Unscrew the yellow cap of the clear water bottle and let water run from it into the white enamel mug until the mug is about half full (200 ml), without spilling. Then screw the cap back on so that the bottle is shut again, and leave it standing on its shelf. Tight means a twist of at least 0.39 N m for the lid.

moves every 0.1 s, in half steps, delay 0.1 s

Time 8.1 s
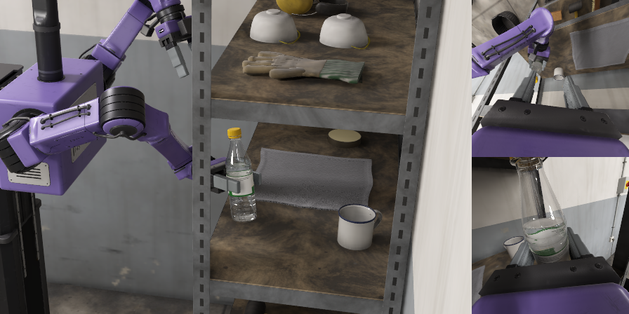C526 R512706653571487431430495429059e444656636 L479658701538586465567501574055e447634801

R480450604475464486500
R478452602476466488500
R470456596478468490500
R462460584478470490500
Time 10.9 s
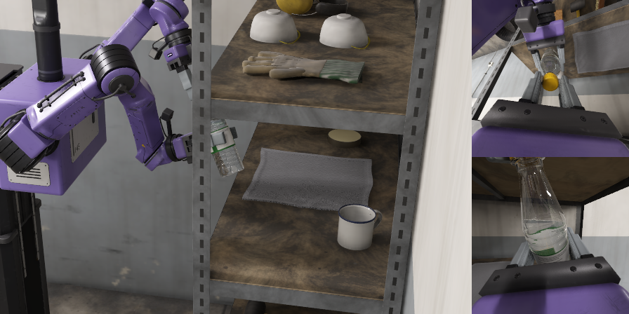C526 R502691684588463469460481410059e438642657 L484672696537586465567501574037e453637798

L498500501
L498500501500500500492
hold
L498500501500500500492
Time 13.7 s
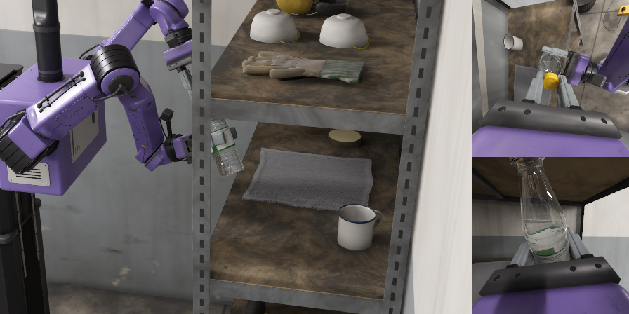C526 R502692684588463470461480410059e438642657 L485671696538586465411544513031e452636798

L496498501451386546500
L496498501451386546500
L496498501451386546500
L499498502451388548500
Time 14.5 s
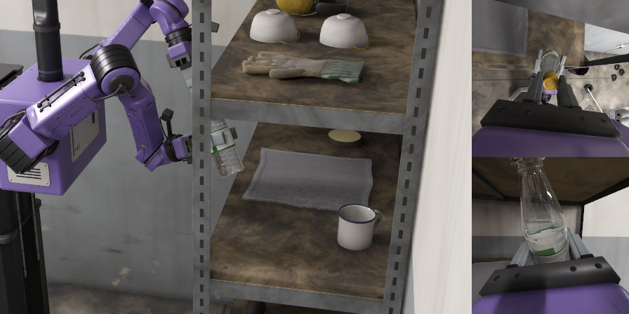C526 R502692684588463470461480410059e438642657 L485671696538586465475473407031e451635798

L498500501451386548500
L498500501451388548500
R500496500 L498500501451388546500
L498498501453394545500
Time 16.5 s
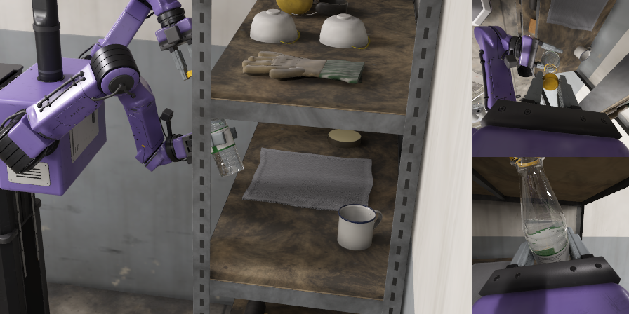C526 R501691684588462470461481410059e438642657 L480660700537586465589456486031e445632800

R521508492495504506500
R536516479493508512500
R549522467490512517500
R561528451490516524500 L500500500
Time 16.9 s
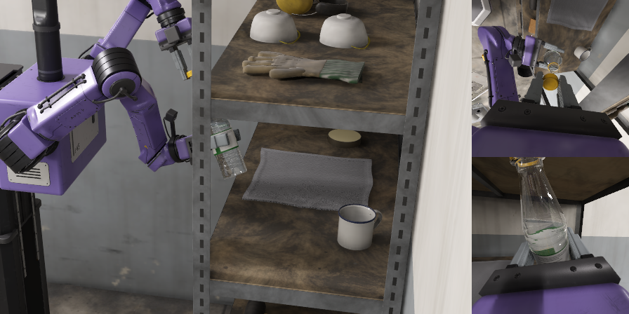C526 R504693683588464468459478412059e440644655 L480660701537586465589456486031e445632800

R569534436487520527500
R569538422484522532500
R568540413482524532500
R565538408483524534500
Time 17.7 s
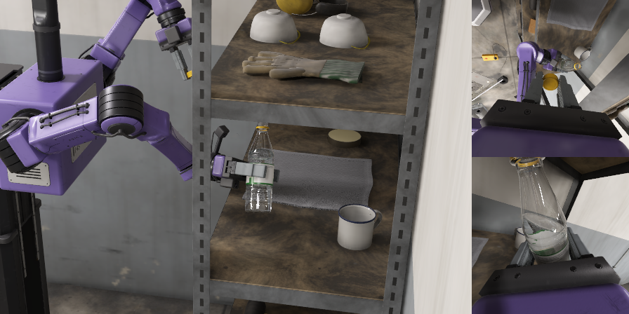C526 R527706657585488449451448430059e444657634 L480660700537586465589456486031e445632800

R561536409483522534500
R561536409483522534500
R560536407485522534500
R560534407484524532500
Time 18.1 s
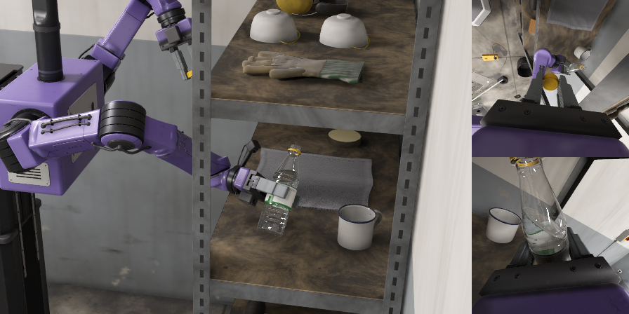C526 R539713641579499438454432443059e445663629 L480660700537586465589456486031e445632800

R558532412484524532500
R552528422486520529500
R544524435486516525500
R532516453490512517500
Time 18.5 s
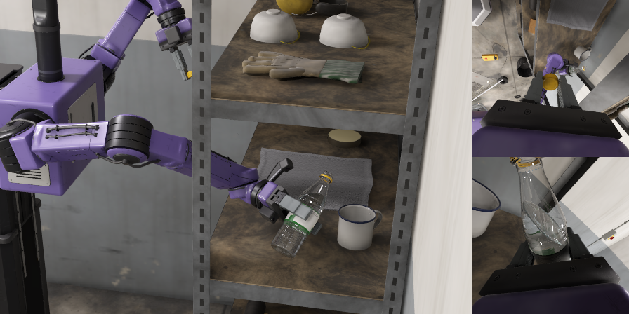C526 R549719625568507427461419456059e448672631 L480660700537586465589456486031e445632800

R520510467493508512500
R510502485
R503498495
hold
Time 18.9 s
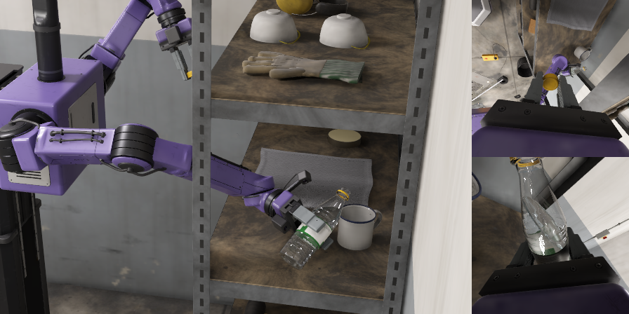C526 R553722618563509423466414462059e450677633 L480660700537586465589456486031e445632800

hold
hold
hold
hold
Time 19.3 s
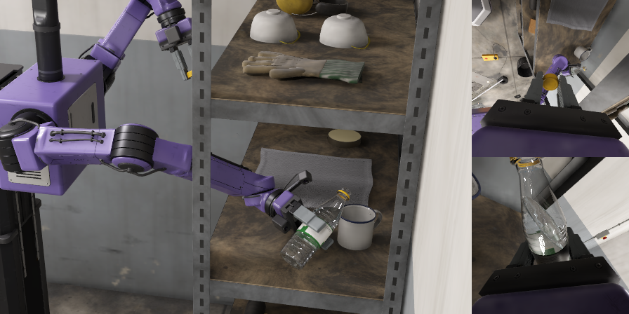C526 R554722617563510423466414462059e450677633 L480660700537586465589456486031e445632800

R501496502498502501500
hold
hold
hold
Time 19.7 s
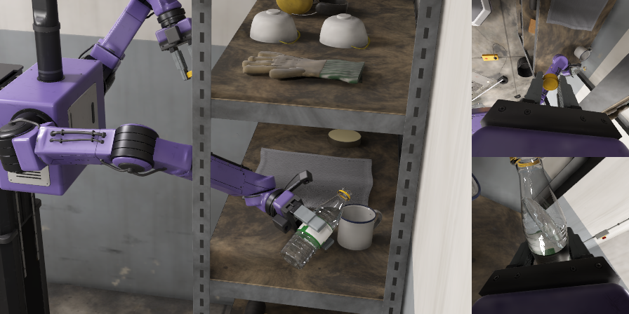C526 R554722617562509422466414463059e450677633 L480660700537586465589456486031e445632800

hold
R499498502497500505500
R501498504494500508500
R504500505487500514500
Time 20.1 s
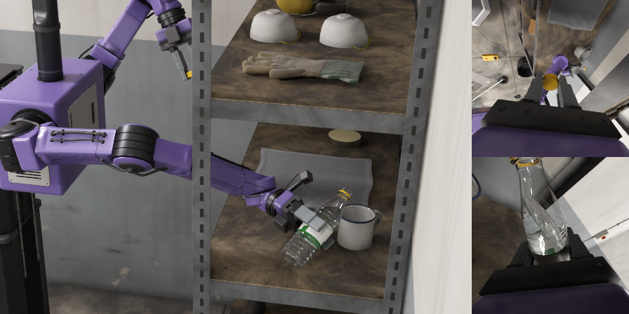C526 R554722617562509422466414463059e450678634 L480660700537586465589456486031e445632800

R504504507484500517500
R504502507480500523500
R504498507478500523500
R504492505478498523500
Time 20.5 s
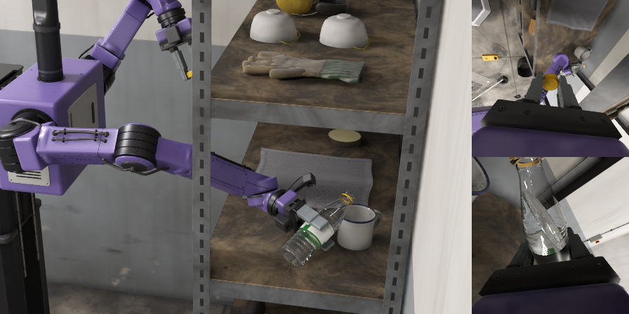C526 R555723618561509421476408471059e451679636 L480660700537586465589456486031e445632800

R501492504479498521500
R498490501484500517500
R498490501487500514500
R498490501491500511500
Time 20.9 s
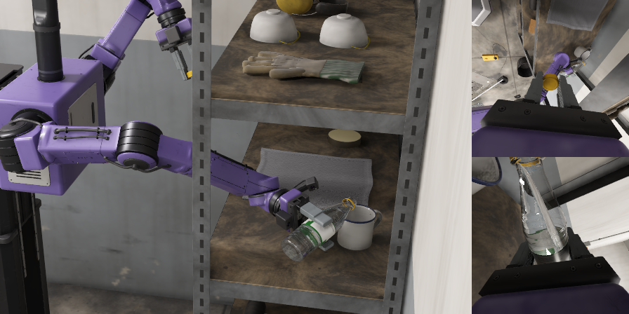C526 R555722619561507421488402482059e452678639 L480660700537586465589456486031e445632800

R498492501492500509500
R498494501493500506500
R498496501495500504500
R498496501497500503500
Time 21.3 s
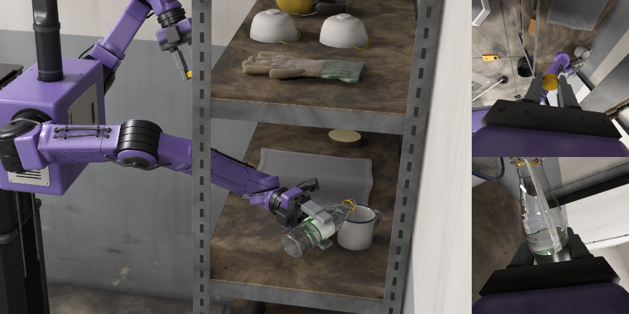C526 R555721619560506421494401487059e452677639 L480660700537586465589456486031e445632800

R498496501497500503500
R498494501497500503500
R498494501497500503500
R498494501497500503500
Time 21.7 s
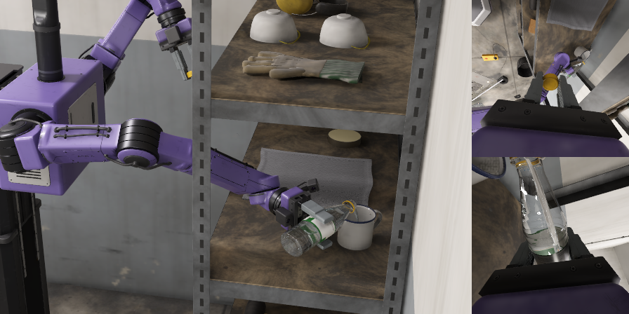C526 R555721619560506420496401490059e452677639 L480660700537586465589456486031e445632800

R498496501497500503500
hold
R500496500499500502500
R500496500499500502500
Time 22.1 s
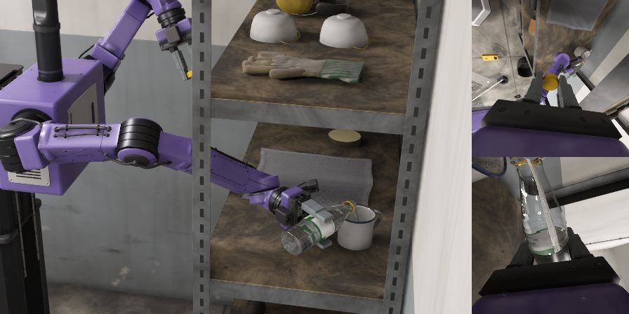C526 R555720619560506420497400491059e452677640 L480660700537586465589456486031e445632800

hold
R499496502498500501500
R498496501496500501500
hold
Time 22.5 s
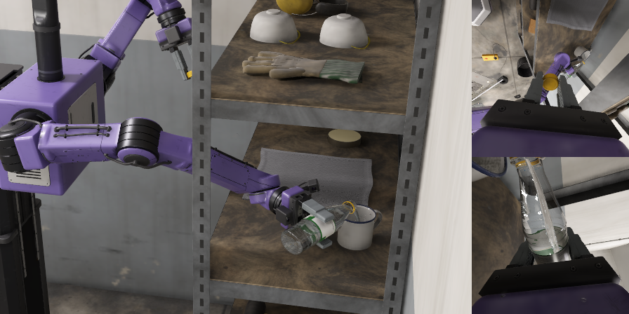C526 R555720619560506420499400492059e452677640 L480660700537586465589456486031e445632800

R500496500499500502500
R501496502499500502500
hold
R498496501
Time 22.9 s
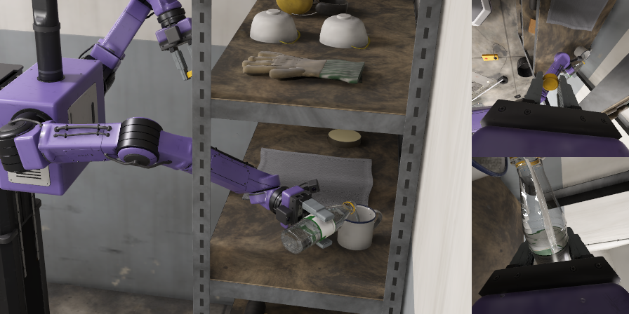C526 R555720619560505420500400493059e452677640 L480660700537586465589456486031e445632800

R498496501499500502500
hold
R498496501497500503500
R498496501
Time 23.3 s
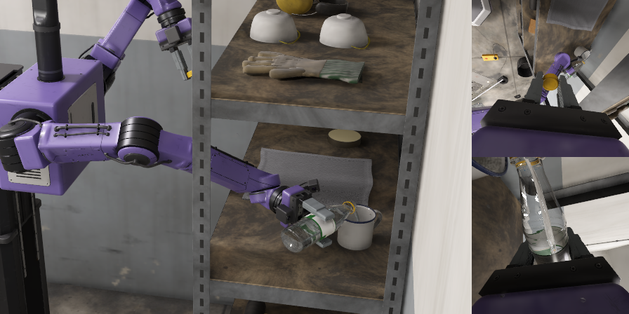C526 R555719619560505420501400494059e452677640 L480660700537586465589456486031e445632800

hold
R501496502498500501500
hold
R500496500499500502500
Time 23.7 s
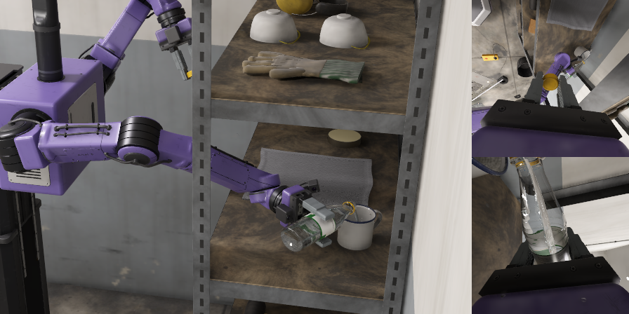C526 R555719619560505420502400495059e452676640 L480660700537586465589456486031e445632800

R498496501499500502500
hold
R501496502499500502500
hold
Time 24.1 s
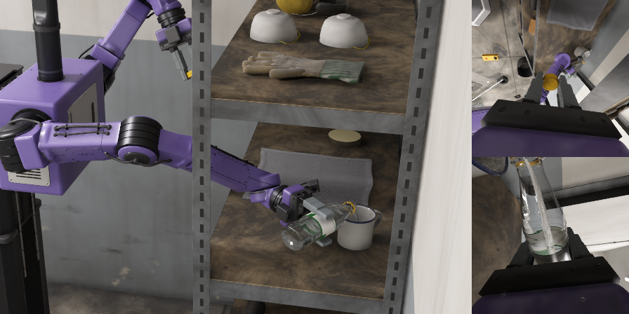C526 R555719619560505420503400496059e452676640 L480660700537586465589456486031e445632800

R501496502499500502500
R501496502498500501500
R501496502496500501500
R501496502
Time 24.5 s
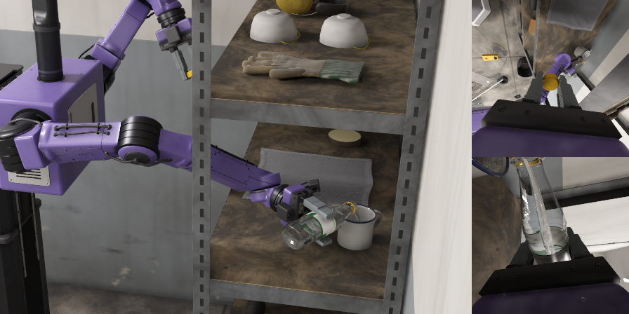C526 R556718619560505420504400497059e452676641 L480660700537586465589456486031e445632800

R501496502
R501496502499500502500
R501494502
R501496502499500502500
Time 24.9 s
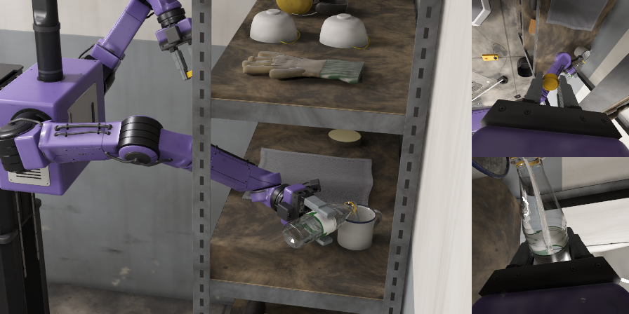C526 R556718619560504420505400498059e452676641 L480660700537586465589456486031e445632800

R501496502500500500500
R501506502509500489500
R498516501520500477500
R498520501528500469500
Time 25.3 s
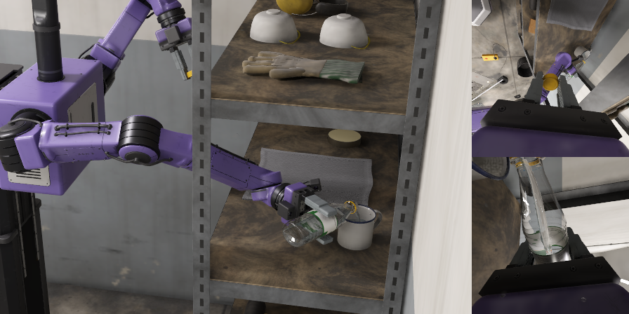C526 R556718620560504420506400499059e452677642 L480660700537586465589456486031e445632800

R500516500532500468500
R503514503532500468500
R506514507532500468500
R507512508532500466500
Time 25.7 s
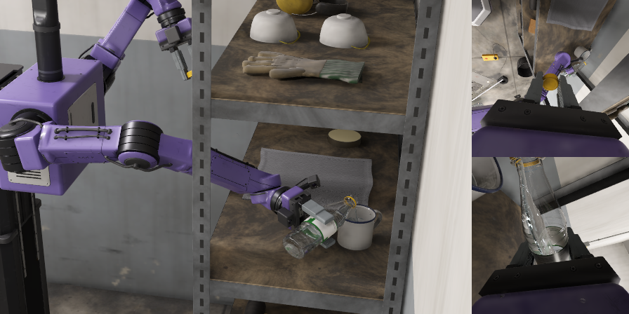C526 R557721620561507421485403480059e452679639 L480660700537586465589456486031e445632800

R510506512530500466500
R504490513530500466500
R496476516530500466500
R490466517532500466500
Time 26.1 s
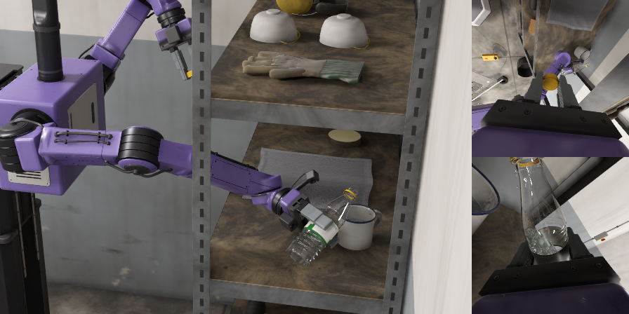C526 R558723622563510423466414462059e452681639 L480660700537586465589456486031e445632800

R489466518532500466500
R489468518532500468500
R490472517532500468500
R490478517532500468500
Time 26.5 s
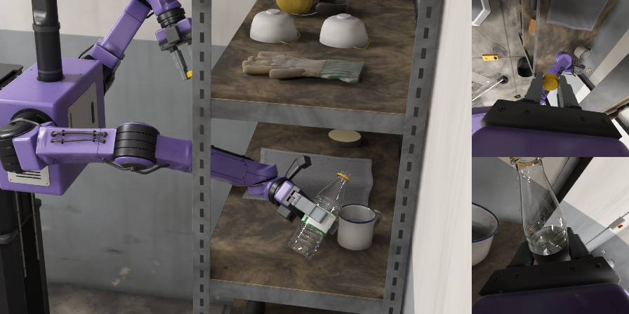C526 R556717625565511425450432447059e451677635 L480660700537586465589456486031e445632800

R490482517532500466500e494500479
R490484517532500466500
R490488515530500466500
R491490513527500471500
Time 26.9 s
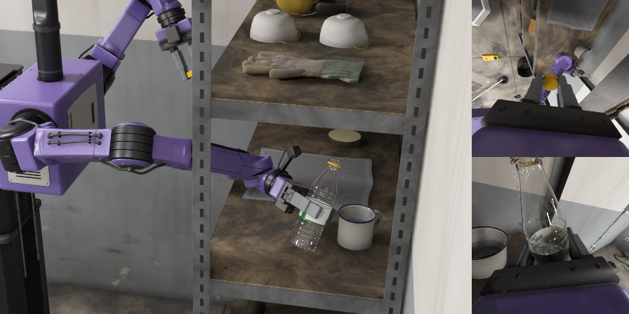C526 R555714628567512427438455435059e449676631 L480660701537586465589456486031e445632800

R493494512522500477500
R496496509514500485500
R497498505
hold
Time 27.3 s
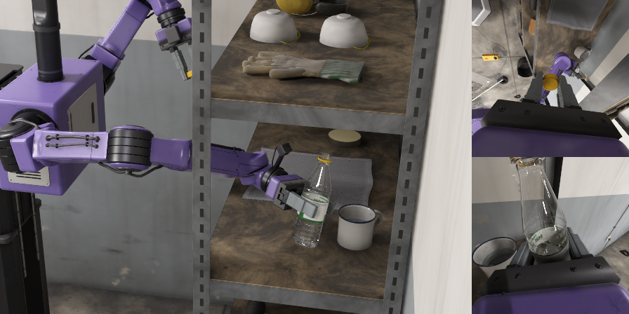C526 R554713630569512429433474430059e448676629 L480660700537586465589456486031e445632800

hold
hold
hold
hold
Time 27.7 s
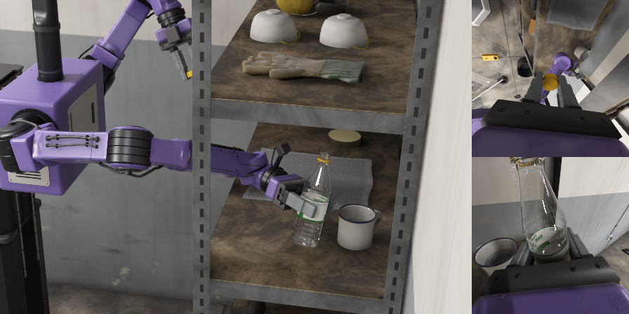C526 R554713630569512429433476430059e448676629 L480660700537586465589456486031e445632800

hold
hold
hold
hold
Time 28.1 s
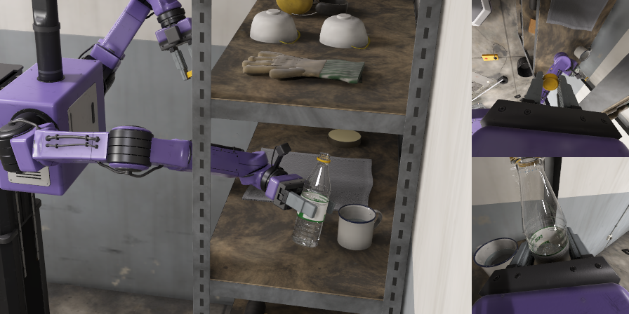C526 R554713630569512429433476430059e448676629 L480660700537586465589456486031e445632800

hold
hold
hold
hold
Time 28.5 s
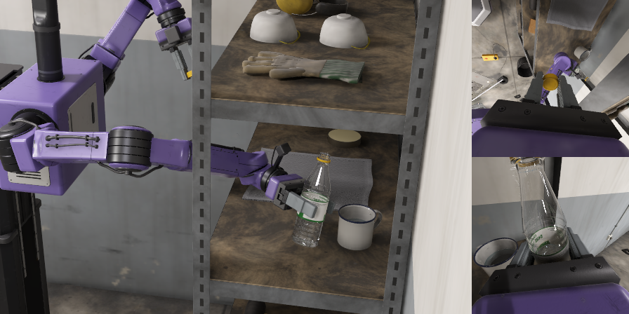C526 R554713630569512429433476430059e448676629 L480660700537586465589456486031e445632800

hold
hold
hold
hold
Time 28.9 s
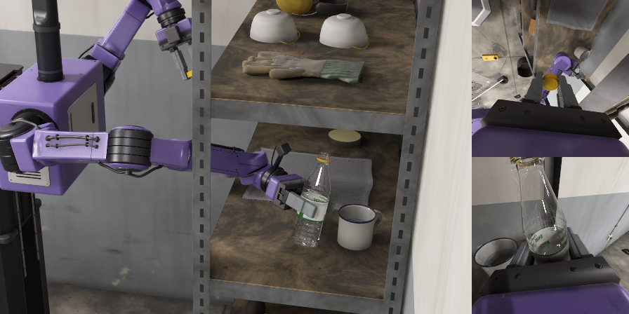C526 R554713630569512429433476430059e448676629 L480660700537586465589456486031e445632800

hold
hold
hold
R491494511498498499500
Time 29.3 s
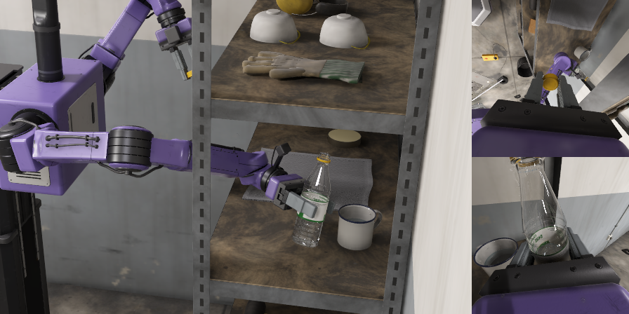C526 R554713630569512429433476430059e448676629 L480660700537586465589456486031e445632800

R478490523496496495500
R459482545493490490500
R444476564490486486500
R434470580487482485500
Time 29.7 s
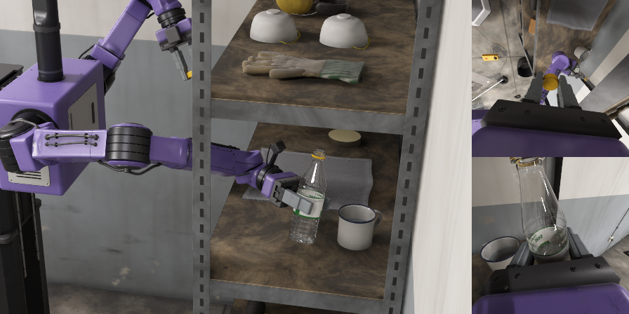C526 R551712634571509431434476429059e447674628 L480660700537586465589456486031e445632800

R427468586485480484500
R424466589485480484500
R424466589484480482500
R423466591486480481500
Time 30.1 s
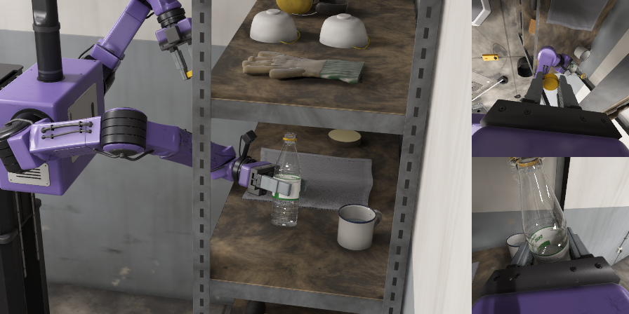C526 R539707648580497439441476423059e445665629 L480660701537586465589456486031e445632800

R423468591486478481500
R423468591486478481500
R423466591484480482500
R422466590486480481500
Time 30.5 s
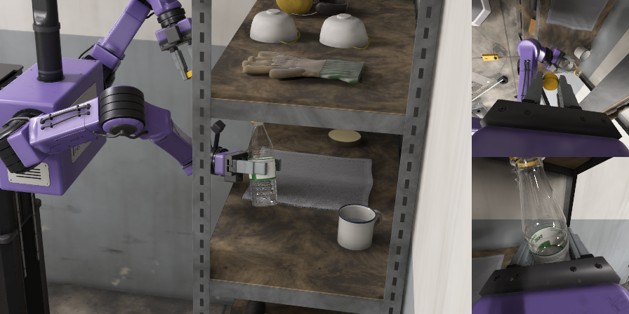C526 R527702662585485450447476418059e444656636 L480660700537586465589456486031e445632800

R421466586488480481500
R420466576492480479500 L501508498
R422466562498482478500 L505516494
R437472541501486483500 L509528489
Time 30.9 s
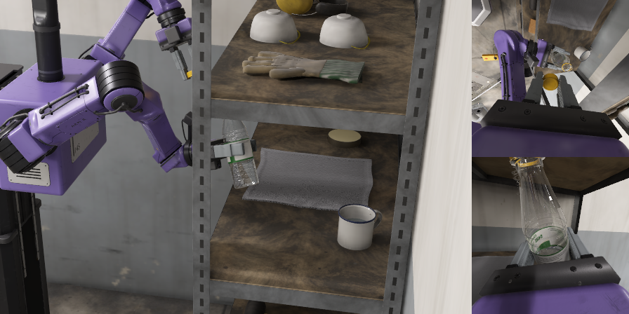C526 R513696677588472462455475414059e441647650 L480660701537586465589456486031e445632800

R455480524502490487500 L513532486
R476488509 L514532485
R487492504503498495500 L513526488
L508516491
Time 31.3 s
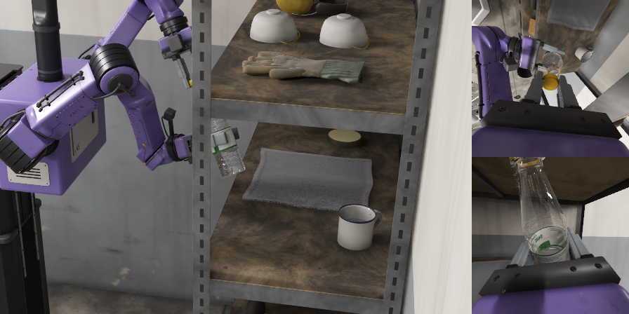C526 R503692684588464470460479411059e438641658 L481665699537586465589456486031e447633799

R497496503501500498500 L503508497
L499504498
R498498501
hold
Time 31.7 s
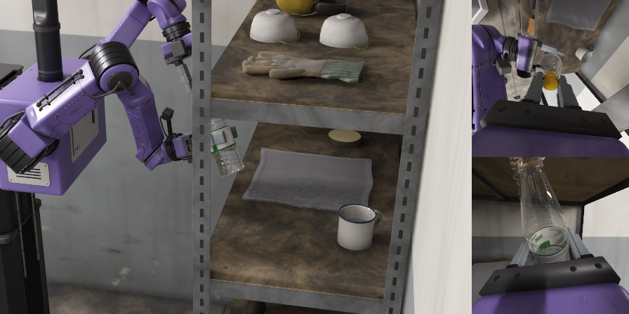C526 R502691684588463470460481410059e437641659 L483668697537586465589456486031e448634798

hold
hold
hold
L500500500
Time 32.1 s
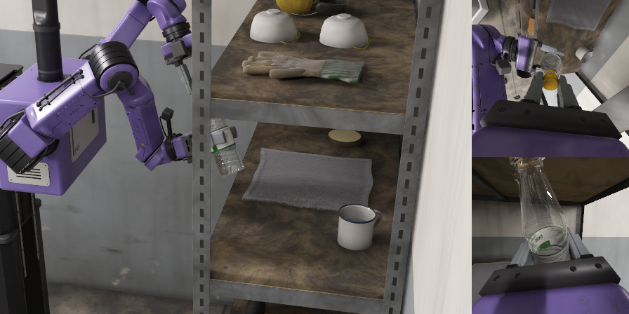C526 R502691684588462470460481410059e437641659 L483668697537586465589456486031e448634798

L504504499
L505508496
L507512496
L507514494
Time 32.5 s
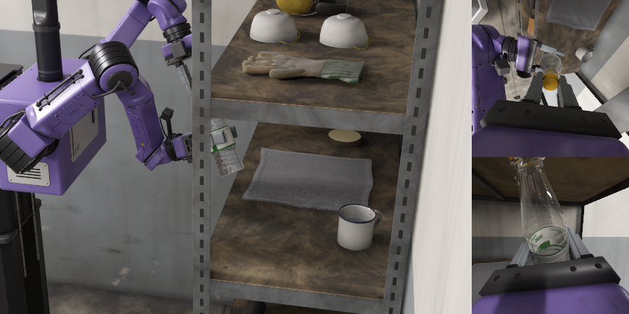C526 R502691684588462470460481410059e437641659 L483669697537586465589456486031e449634798

L505514494
L503510497
hold
hold
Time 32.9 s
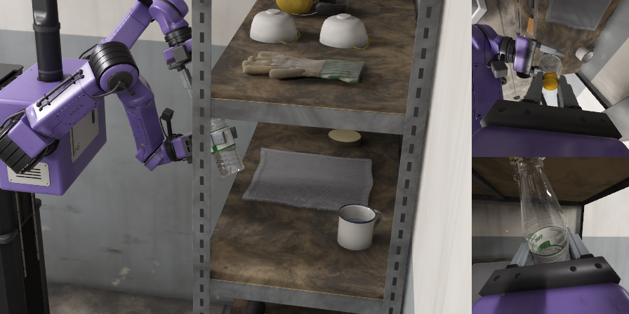C526 R502691684588463469460481410059e437641659 L484671696538586465588455486031e450634797

L500504500508518493500
L499504498518540484500
L499504498531574472500
L499504498541596463500
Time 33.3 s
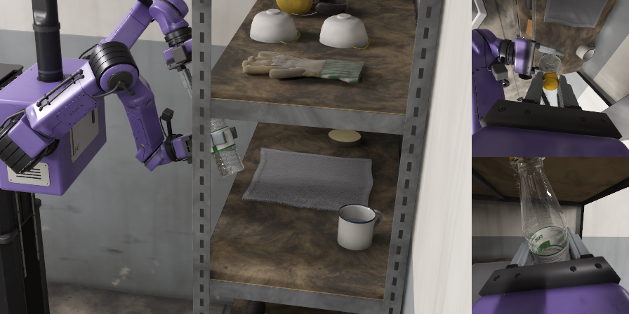C526 R502691684588463469460481410059e437641659 L484671696538586465587454481031e450634797

L500504500548612457500
L500504500551616454500
L500504500551618454500
L499504498551618454500
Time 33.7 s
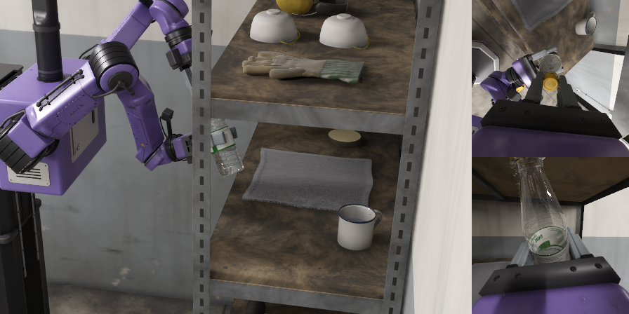C526 R502691684588463469460480410059e437641659 L485671696538586465541451423031e450635798

L499504498551618454500
L499504498551618454500
L500504500551618454500
L500504500551618454500
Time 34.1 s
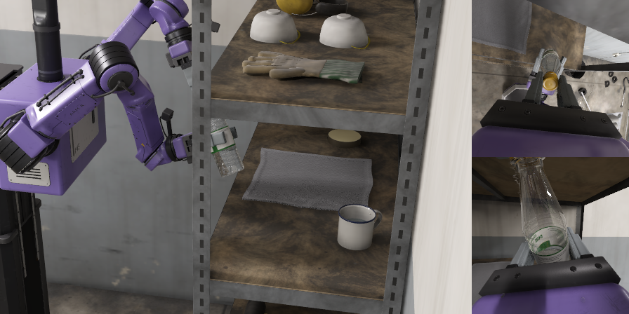C526 R502691684588463469460481410059e437641659 L485671696538586465477472407031e451636798

L500502500553618453500
L498502501553618453500
L498502499553618453500
L498504499551616454500
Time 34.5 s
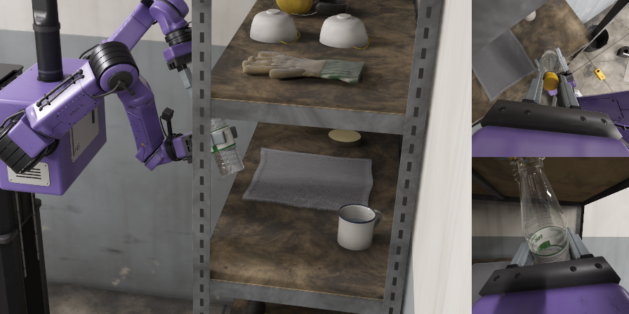C526 R502691684588463469460480410059e437641659 L485671696538586465415518451031e452636798

L500502500551616454500
L500502500551616454500
L500502500553618453500
L500502500553618453500
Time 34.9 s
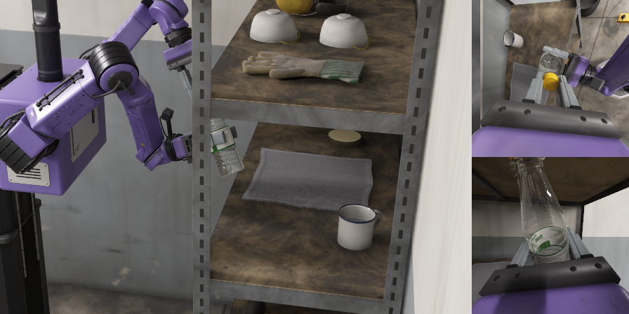C526 R502691684588462469460480410059e437641659 L485671696538586465415547524031e452637798

L500502500551616454500
L500502500550614456500
L500502500545602460500
L500500500540586465500
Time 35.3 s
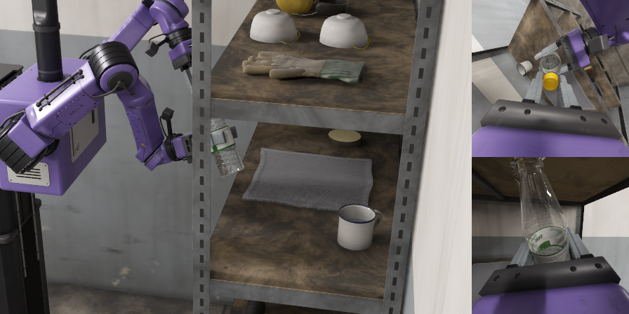C526 R502691684588463469460480410059e437641659 L485671696538586465461549578031e453637798

L498500501531570472500
L498500501526558476500
L498500501520546482500
R501498502498494501500 L498500501516536485500
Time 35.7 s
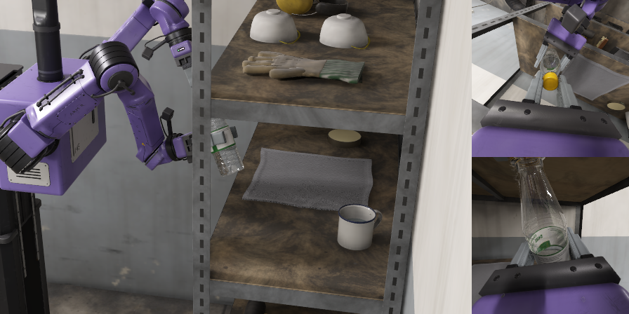C526 R502691684587462468459481411059e437641660 L485671696537586465518531594031e453637798

L500500500512524490500
hold
hold
hold
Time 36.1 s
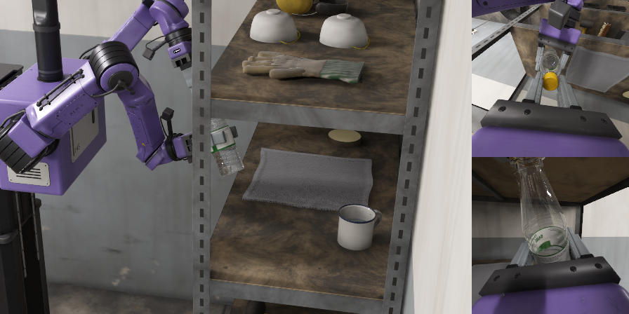C526 R502691684587462469460481410059e437641659 L485671696538586465533523592031e453637797

hold
L498502501502504499522
hold
L500500500
